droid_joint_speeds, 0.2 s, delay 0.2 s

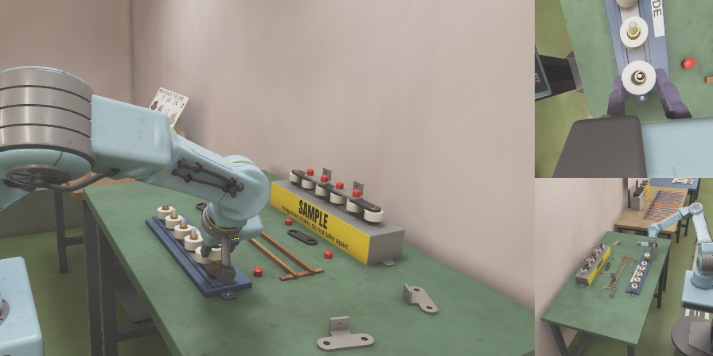R joints 76 60 74 115 -41 60 -98, 465 -104 79, 2 60 -80, 100 -3 1, 38. Torso joints 530. Base. Camera 132 -848 454, 50 82 -28, 86 -50 5

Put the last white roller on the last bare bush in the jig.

[-0.02, 0.08, 0.00, -0.05, -0.04, 0.05, 0.00, 1.00, -0.003, 0.000, 0.000, 0.00]
